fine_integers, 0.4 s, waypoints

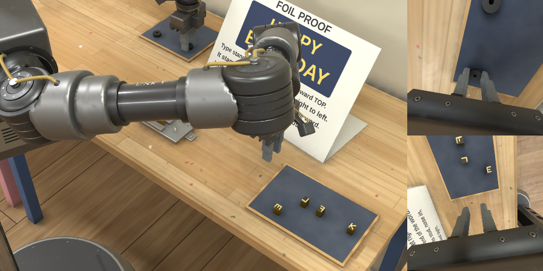R 523 -321 124, 0 0 -100, -91 -41 0, 23. L 588 230 25, 0 0 -100, 88 47 0, 24. Base. Camera -10 -1035 1055, 32 63 -71, 89 -45 1
52279,-32095,12385,-26355,17095,-85,2291,58821,22958,2502,16177,26909,44,2360,0,0,0

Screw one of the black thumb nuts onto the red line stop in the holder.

52279,-32093,12388,-26361,17098,-94,2291,58480,22807,4909,16116,26948,42,41,-2,-2,-2
